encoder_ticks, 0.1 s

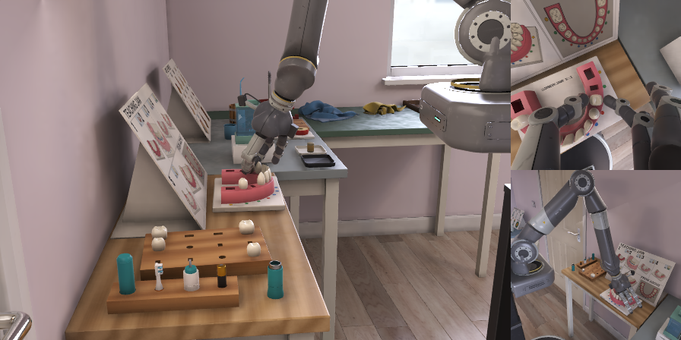R joints 21 38 -11 127 -23 -17 115, 525 -272 70, 42 -22 -88, -36 -93 6, 24, tips 0 -24 176, 30 95 176, 0 24 178, -30 94 176. Torso joints 863. Base. Camera 410 1018 435, 8 -96 -28, -100 -8 -2
2284,2479,1921,3496,1782,1857,3359,24,0,-24,176,30,95,176,0,24,178,-30,94,176,863,0,0,2048

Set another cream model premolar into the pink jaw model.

2285,2479,1922,3496,1781,1857,3359,31,0,-29,176,30,112,167,0,26,178,-30,111,167,863,0,0,2048
